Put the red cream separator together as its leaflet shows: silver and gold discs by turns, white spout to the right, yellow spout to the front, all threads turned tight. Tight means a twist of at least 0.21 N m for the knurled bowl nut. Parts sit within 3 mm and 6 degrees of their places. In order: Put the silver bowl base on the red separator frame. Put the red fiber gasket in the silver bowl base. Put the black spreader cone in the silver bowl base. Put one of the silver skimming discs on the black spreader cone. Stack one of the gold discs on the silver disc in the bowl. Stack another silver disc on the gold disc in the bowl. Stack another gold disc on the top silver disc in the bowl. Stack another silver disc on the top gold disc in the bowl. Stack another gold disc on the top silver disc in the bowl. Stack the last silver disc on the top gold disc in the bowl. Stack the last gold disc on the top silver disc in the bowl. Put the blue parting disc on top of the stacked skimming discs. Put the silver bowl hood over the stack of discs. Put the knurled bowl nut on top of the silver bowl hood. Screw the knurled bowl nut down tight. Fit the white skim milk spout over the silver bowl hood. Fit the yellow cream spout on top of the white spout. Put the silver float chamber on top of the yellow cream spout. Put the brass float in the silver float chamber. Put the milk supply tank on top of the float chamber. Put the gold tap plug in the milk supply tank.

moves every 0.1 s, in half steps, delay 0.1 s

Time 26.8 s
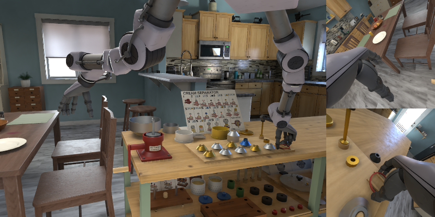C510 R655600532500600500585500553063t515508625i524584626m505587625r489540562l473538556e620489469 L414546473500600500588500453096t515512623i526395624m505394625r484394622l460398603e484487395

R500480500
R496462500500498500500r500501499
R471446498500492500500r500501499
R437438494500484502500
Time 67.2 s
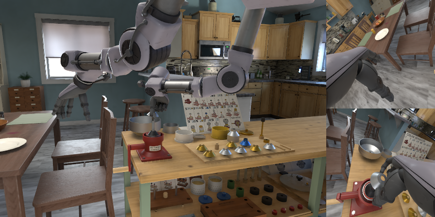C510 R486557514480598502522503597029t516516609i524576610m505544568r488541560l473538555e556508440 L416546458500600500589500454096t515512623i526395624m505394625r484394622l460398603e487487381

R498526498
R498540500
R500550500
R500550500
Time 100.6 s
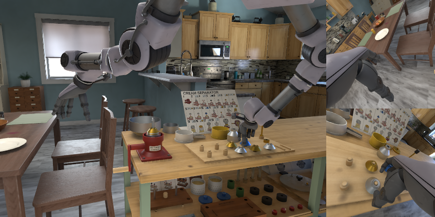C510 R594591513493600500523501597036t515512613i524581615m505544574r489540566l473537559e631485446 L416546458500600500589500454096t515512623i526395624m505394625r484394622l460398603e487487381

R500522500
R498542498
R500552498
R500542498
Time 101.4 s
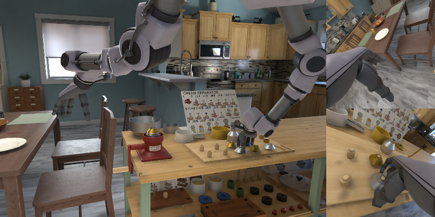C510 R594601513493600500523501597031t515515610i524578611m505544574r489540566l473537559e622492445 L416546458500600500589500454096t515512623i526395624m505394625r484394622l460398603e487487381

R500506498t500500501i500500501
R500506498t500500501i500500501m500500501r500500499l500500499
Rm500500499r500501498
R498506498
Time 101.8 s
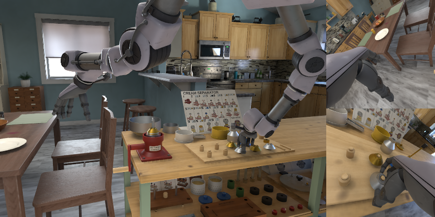C510 R594602513493600501523501597031t516515610i524577611m505544572r489540565l473537558e622493445 L416546458500600500589500454096t515512623i526395624m505394625r484394622l460398603e487487381

R498506498l500501499
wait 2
R498502498t500504500i500497499r500500499
R498498498t500505500i500496499m500500498r500500497l500500498
R498496498m500500497
R500492498m500500497r500500497l500500498
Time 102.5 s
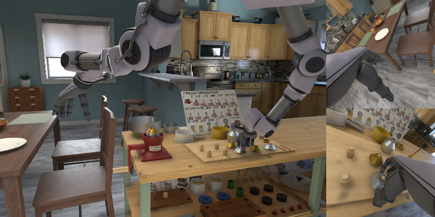C510 R594602513493600500523501597030t515516610i524577610m505544570r489541562l473538556e622493445 L416546458500600500589500454096t515512623i526395624m505394625r484394622l460398603e487487381

R500484500t501503499m500500498
R500474502l500501499
R500466500m500500499r500501499
R496458499
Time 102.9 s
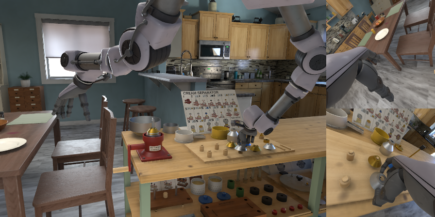C510 R594598513493600500523501597029t516517609i524577610m505544568r489541560l473539555e624491445 L416546458500600500589500454096t515512623i526395624m505394625r484394622l460398603e487487381

R470446500
R438434502500500502500
R405428502500500504500
R389432500500500504500
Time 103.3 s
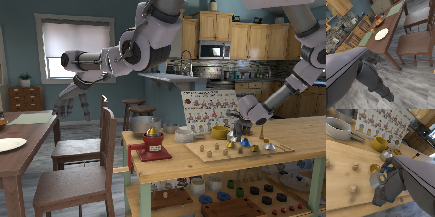C510 R586586513492600501523501597029t516517609i524576610m505544567r488542559l473539555e630486446 L416546458500600500589500454096t515512623i526395624m505394625r484394622l460398603e487487381

R377436501500500504500
R373442500500500504500
R373448500500500504500
R373452502500500504500
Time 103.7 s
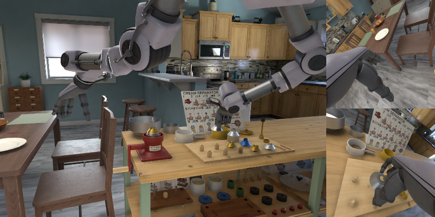C510 R561573513489599501523501597029t516517609i524576610m505544567r488542559l473539555e624491445 L416546458500600500589500454096t515512623i526395624m505394625r484394622l460398603e487487381

R369454502501500506500
R371458502501500506500
R369462500501500506500
R369466500
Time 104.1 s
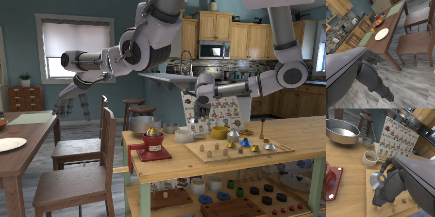C510 R534564514485599502523502597029t516517609i524576610m505544567r488542559l473539555e605502442 L416546458500600500589500454096t515512623i526395624m505394625r484394622l460398603e487487381

R367470501500500504500
R363474501499500506500
R361480501501500506500
R369486500501500506500
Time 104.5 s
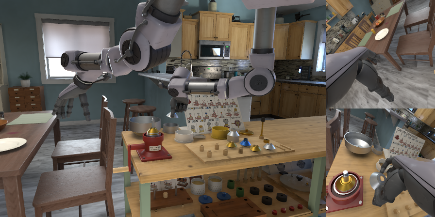C510 R506558514482598501523503597029t516517609i524576610m505544567r488542559l473539555e578509440 L416546458500600500589500454096t515512623i526395624m505394625r484394622l460398603e487487381

R393498499
R428506501500500504500
R462508501
Rt500504498i500496498
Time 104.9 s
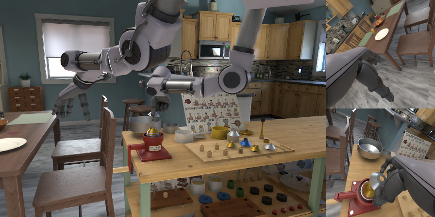C510 R486557515480598502523503597028t516517609i524576610m505544567r488542559l473539555e557508440 L416546458500600500589500454096t515512623i526395624m505394625r484394622l460398603e487487381

hold
Rt500506499i500494499
hold
R500504500
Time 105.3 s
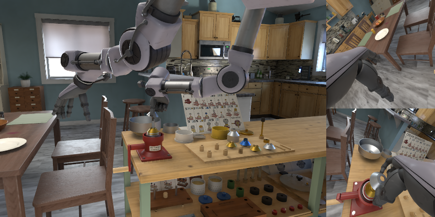C510 R486558514479598502523503597028t515517608i524576610m505544567r488542559l473539555e556508440 L416546458500600500589500454096t515512623i526395624m505394625r484394622l460398603e487487381

R500510502
R502526502
R502542500
R502554498
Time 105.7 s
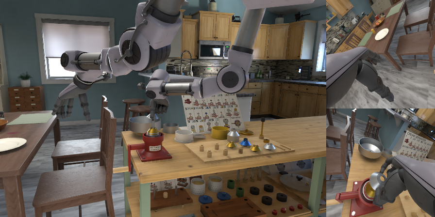C510 R486561515479598502523503597027t515518609i523576611m505544567r488542559l473539555e556508440 L416546458500600500589500454096t515512623i526395624m505394625r484394622l460398603e487487381

R500554500
R500550500
R500546500t501504499i500496498
R500530500t500501500i500499500
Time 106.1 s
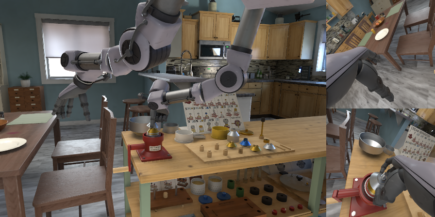C510 R486572515479598502523503597027t515518609i523575611m505544567r488542559l473539555e555508441 L416546458500600500589500454096t515512623i526395624m505394625r484394622l460398603e487487381

Rt500499500i500501500
hold
Rt500497500i500502500
Ri500502500
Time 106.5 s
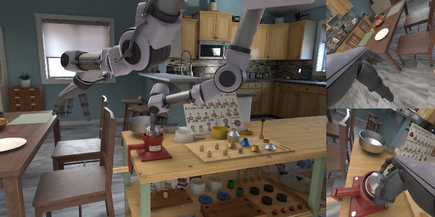C510 R486575515479598502523503597028t515517609i524576611m505544567r488542559l473539555e554508442 L416546458500600500589500454096t515512623i526395624m505394625r484394622l460398603e487487381

Rt500496502i500504502
Rt500494506i501507507m500500502r500499502l500499501
Rt500495505i500505506m500500504r500499504l500499503
Rm500500505r500499505l500499504
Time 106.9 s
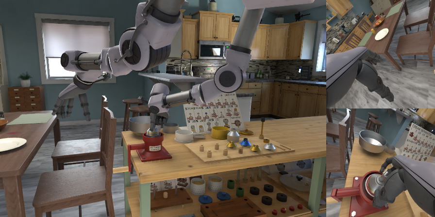C510 R486575515479598502523503597037t515512612i524583615m505544568r488541560l473539555e554508442 L416546458500600500589500454096t515512623i526395624m505394625r484394622l460398603e487487381

Rt500499502i500499500m500500504r500499504
Rm500500503
Rr500500502l500500501
Rr500500501
hold
R500496500
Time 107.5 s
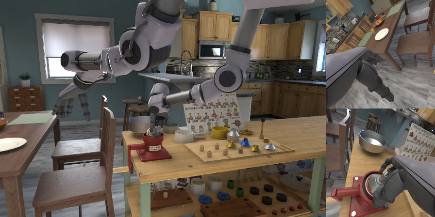C510 R486575515479598502523503597038t515510615i524583616m505544574r489540566l473538559e554508442 L416546458500600500589500454096t515512623i526395624m505394625r484394622l460398603e487487381

R500470500
R500440500
R500412500
R506402501t501502498i500498498
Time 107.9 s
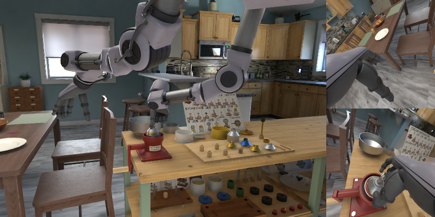C510 R486569515479598502523503597038t515510615i524583616m505544574r489540566l473538559e555508441 L416546458500600500589500454096t515512623i526395624m505394625r484394622l460398603e487487381

R537432505500502498500t501504500i500496500
R574476513500504496500t500501498i500499498
R607516519499508494500t500500499
R620532521499508494500
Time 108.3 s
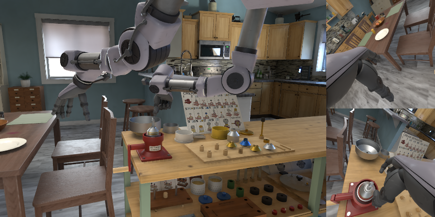C510 R493555516480598502524503597034t516513615i524580616m505544574r489540566l473538559e562509441 L415546458500600500589500454096t515512623i526395624m505394625r484394622l460398603e487487381

R622542523499510494500
R624544523499510494500
R622544521500510496500
R622546521500508496500
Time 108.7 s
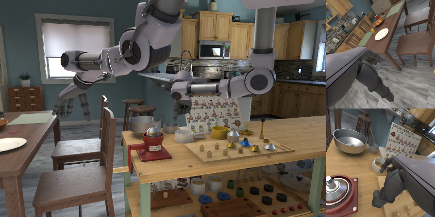C510 R518563520484599503531502595036t515512613i524581614m505544574r489540566l473538559e583508445 L416546458500600500589500454096t515512623i526395624m505394625r484394622l460398603e487487381

R622546521497508494500
R618544521497508494500
R620544523499510494500
R622546521500510496500
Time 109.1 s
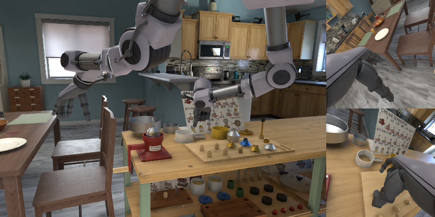C510 R543572524487599503536502593036t515512613i524581614m505544574r489540566l473538559e602502450 L416546458500600500589500454096t515512623i526395624m505394625r484394622l460398603e487487381

R622544521500510496500
R620544521499508494500
R618544521499508494500
R613546520500508496500
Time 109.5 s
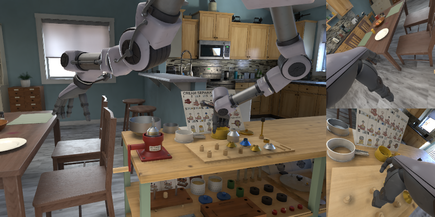C510 R568582529491600503542502591036t515512613i524581614m505544574r489540566l473538559e615495454 L416546458500600500589500454096t515512623i526395624m505394625r484394622l460398603e487487381

R593540517500508496500
R562530510
R527518505
hold
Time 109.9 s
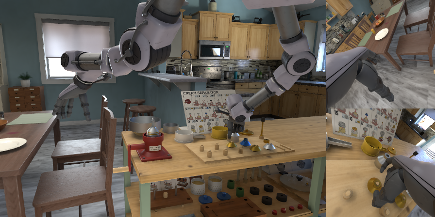C510 R587590532493600502547501588036t515512613i524581614m505544574r489540566l473538559e618492457 L416546458500600500589500454096t515512623i526395624m505394625r484394622l460398603e487487381

hold
hold
hold
R500510500
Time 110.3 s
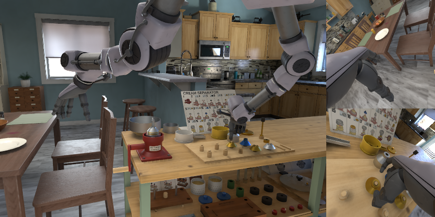C510 R588591532493600503547501588036t515512613i524581614m505544574r489540566l473538559e618492456 L416546458500600500589500454096t515512623i526395624m505394625r484394622l460398603e487487381

R500522500
R500540498
R500550500
R500544498
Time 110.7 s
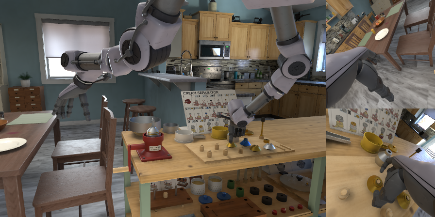C510 R588596532493600502547501588036t515512613i524581614m505544574r489540566l473538559e614495456 L416546458500600500589500454096t515512623i526395624m505394625r484394622l460398603e487487381

R498524500t500502498i500498498
R502510500t500505495i500495496
R500506500i500495496
R500506500t500504497i500496498
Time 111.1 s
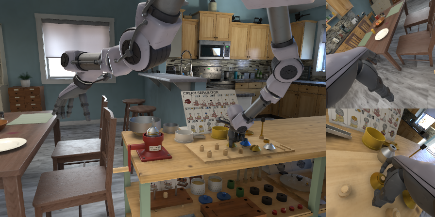C510 R588601532493600503547501588031t515515610i524578611m505544574r489540566l473538559e608498455 L416546458500600500589500454096t515512623i526395624m505394625r484394622l460398603e487487381

R500508500t500499500i500501500
Rt500500501i500500501m500499500r500500499l500500499
R500508498r500500498
Rm500500499
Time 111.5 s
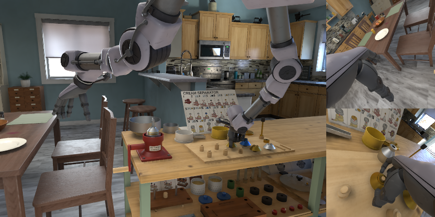C510 R588602532494600503547501588031t515515609i524578611m505543572r489540566l473538559e607498455 L416546458500600500589500454096t515512623i526395624m505394625r484394622l460398603e487487381

Rl500500499
hold
Rr500500499
Rt500503500i500498499m500500501
R498502496t501505500i500496499m500500499r500501498l500500499
R498498496m500500498r500501498l500500498
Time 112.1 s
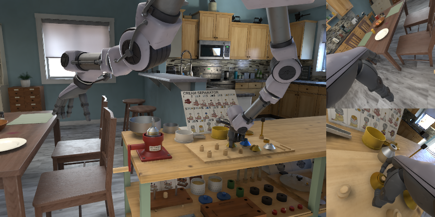C510 R588602532493600503547501588032t515514610i524577611m505544570r489540563l473538558e607499456 L416546458500600500589500454096t515512623i526395624m505394625r484394622l460398603e487487381

R500496498i500496499r500501498
R502492500t500504499m500500498r500500498l500501498
R502482500
R500474500r500500499
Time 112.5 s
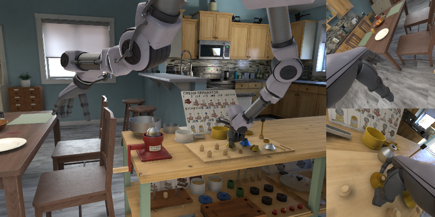C510 R588601532493600503547501588029t516516610i524577610m505544568r488541561l473538555e608498455 L416546458500600500589500454096t515512623i526395624m505394625r484394622l460398603e487487381

R500466500l500500499
R494460499
R471446496
R442434491500496502500
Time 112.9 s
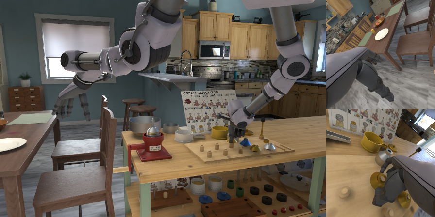C510 R588594532493600503547501588029t515516609i524577610m505544568r488541560l473539554e615495456 L416546458500600500589500454096t515512623i526395624m505394625r484394622l460398603e487487381

R413428485500494504500
R399432482500492504500
R383436480500490504500
R380442479500490504500
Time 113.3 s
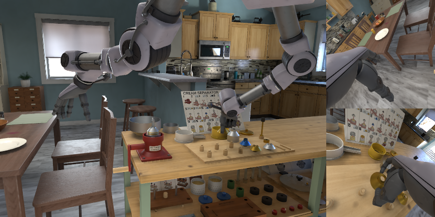C510 R572580529492600503544501590029t515517609i524577610m505544568r488541560l473539554e618493455 L416546458500600500589500454096t515512623i526395624m505394625r484394622l460398603e487487381

R380448479501492506500
R378452479501492506500
R376454479501490506500
R374456478500490504500
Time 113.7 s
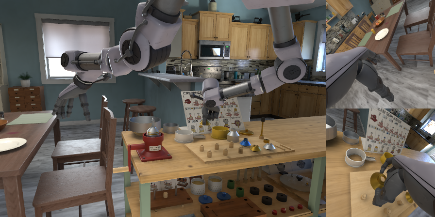C510 R548569525488599503538502592029t515517609i524576610m505544568r488541560l473539554e607500452 L416546458500600500589500454096t515512623i526395624m505394625r484394622l460398603e487487381

R376462477500492504500i500496498
R372466478501490506500
R372470478501490506500t501504499
R374476478500490504500
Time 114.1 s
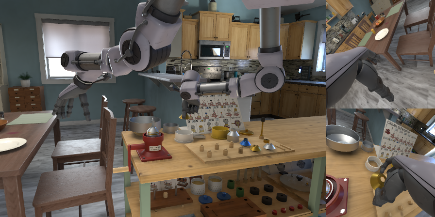C510 R521561521484599503531502595028t515517609i524576609m505544568r488541560l473539554e587507446 L416546458500600500589500454096t515512623i526395624m505394625r484394622l460398603e487487381

R372482478501490506500
R374488478501490506500t501506499i500495500
R401498482501492506500
R430504487
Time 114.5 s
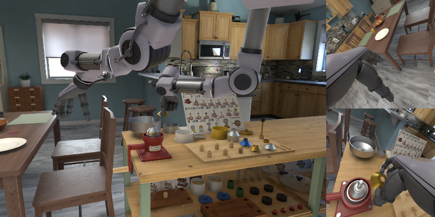C510 R495557516481598502525503597028t515517609i524576609m505544568r488541560l473539554e564509441 L416546458500600500589500454096t515512623i526395624m505394625r484394622l460398603e487487381

R465506492500498502500
hold
hold
hold
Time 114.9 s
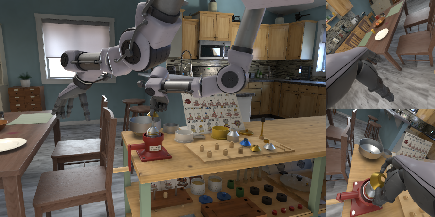C510 R486557514480598502523503597028t515517609i524576610m505544568r488541560l473539554e556508440 L416546458500600500589500454096t515512623i526395624m505394625r484394622l460398603e487487381

R498504502
R498510502
R498526502
R500542500
